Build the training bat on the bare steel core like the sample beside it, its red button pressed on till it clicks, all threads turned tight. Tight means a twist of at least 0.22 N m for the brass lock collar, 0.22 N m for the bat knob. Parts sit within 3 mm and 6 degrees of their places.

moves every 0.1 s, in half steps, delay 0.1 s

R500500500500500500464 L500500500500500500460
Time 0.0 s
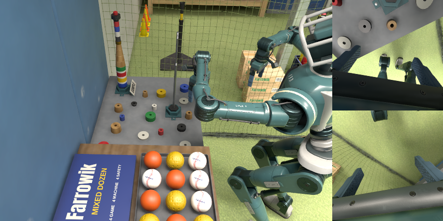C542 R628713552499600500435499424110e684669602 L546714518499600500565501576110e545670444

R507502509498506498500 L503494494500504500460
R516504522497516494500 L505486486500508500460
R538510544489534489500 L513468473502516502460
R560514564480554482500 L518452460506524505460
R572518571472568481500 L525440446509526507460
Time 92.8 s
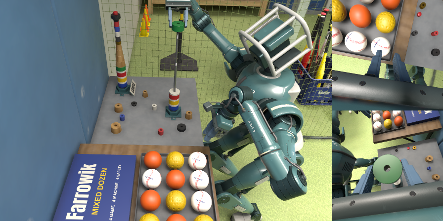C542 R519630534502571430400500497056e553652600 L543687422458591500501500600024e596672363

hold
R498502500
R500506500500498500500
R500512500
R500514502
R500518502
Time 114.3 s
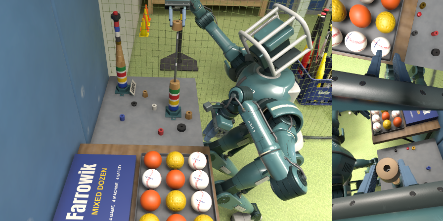C542 R518629534501571429400500498044e557648601 L543687422458591500501500600024e596672363

hold
hold
hold
R500506500
R502512498
R502516498
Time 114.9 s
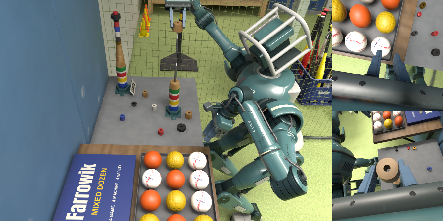C542 R519631534502571430400500497044e557649601 L543687422458591500501500600024e596672363

R500516500
R500522500500498500500
R500530500
R500550500
R500570500
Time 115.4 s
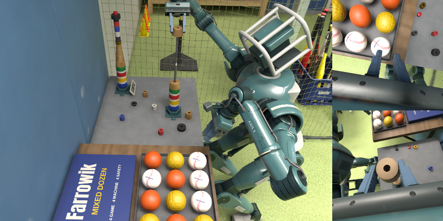C542 R519637534503571430400500496044e557652604 L543687422458591500501500600024e596672363

R500592502
R500604500e528552541
R502608500
R502608500
R500608500
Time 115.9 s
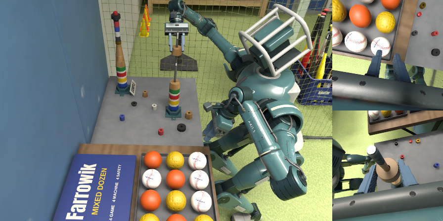C542 R519663534503571429400500496044e563665613 L543687422458591500501500600024e596672363

R500610500
R502608502
R502606500
R500592500
R500576500e521514512
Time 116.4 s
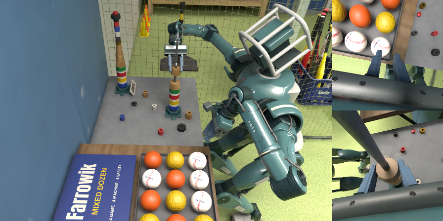C542 R519691534503571429400500496044e570676620 L543687422458591500501500600024e596672363

R500554500
R502534500500500500523
R500518500
R500506500
hold
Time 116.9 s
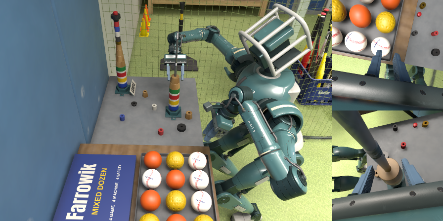C542 R519702534503571429400500496063e573679621 L543687422458591500501500600024e596672363

hold
hold
R499492510
R496484524500498500500
R490468539500494500500
R483454551500490500500
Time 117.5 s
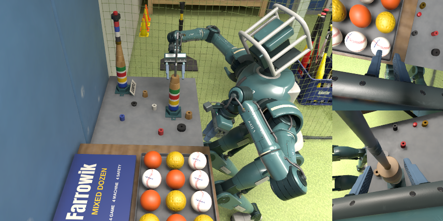C542 R519700535503571430400500496067e573679621 L543687422458591500501500600024e596672363

R471440555500490500500
R461434555500492500500
R459438552
R465444551500500500500
R478460540500500500500
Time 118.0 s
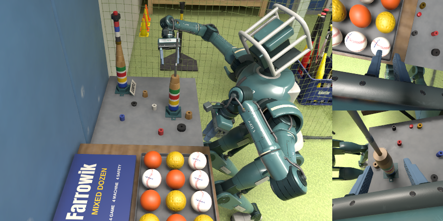C542 R512687548508571430401500489067e569676619 L543687422458591500501500600024e596672363

R490474525
R495488512
hold
hold
hold
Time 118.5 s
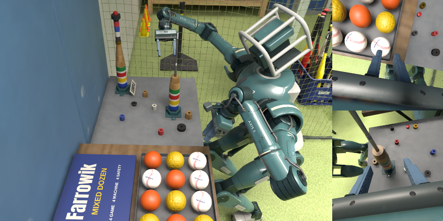C542 R508679556508571430401500488067e566674617 L543687422458591500501500600024e596672363

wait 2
B499503497
B496508492
B494515485
B491520479
B490525474
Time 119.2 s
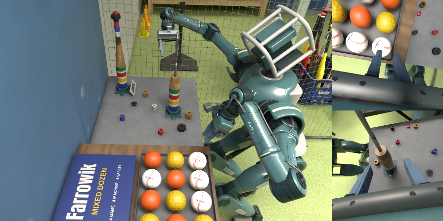C542 R512679555506571430400500491067e571674616 L543687421458591501504500600024e595672361

B488530469
B487533466
B485536463
B485537462
B485538460
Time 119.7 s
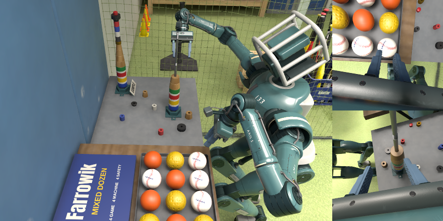C542 R528679552498571429400500503067e592674606 L543687415458591507515500599024e588672350

B486537461
B486535463
B487533466
B488530469
R500500500 B489526473
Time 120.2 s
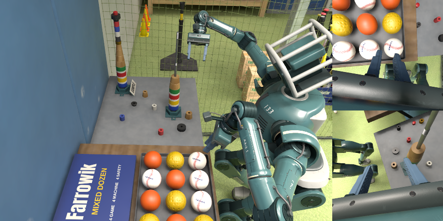C542 R546679547488571430401500517067e617674591 L542687408459591512529500596024e577672337

B491521478
B494515484
B496509490
hold
hold
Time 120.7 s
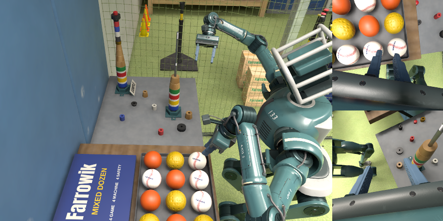C542 R554679543484571431403500523067e630674581 L541687406460591515535500594024e571672332

hold
hold
hold
R496500496500504500492
R491504491500512500500
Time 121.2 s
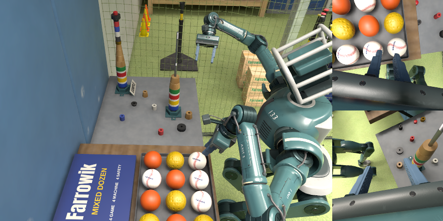C542 R554679543484571431403500523066e630674581 L541687406460591515535500594024e571672332

R486514483500520500500
R478526476500528500500
R473542469500534500500
R471552463500538500500
R472560461500538500500
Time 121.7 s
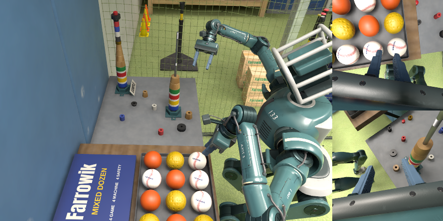C542 R548686537469571437411500545059e633676582 L541687406460591515535500594024e571672332

R472566461500538500500
R474574461500538500500
R478580462500538500500
R481588464500540500500
R485590468500540502500
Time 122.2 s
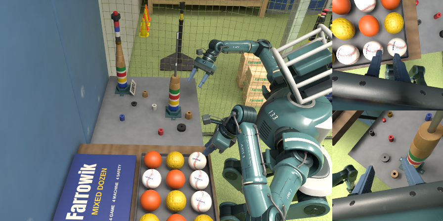C542 R542702528451571450429500570059e637680583 L541687406460591515535500594024e571672332

R492594475500540502500
R498592484500538500500e494510499
R503590492500538500500e488510499
R506584499502538500500
R510576505500538500500
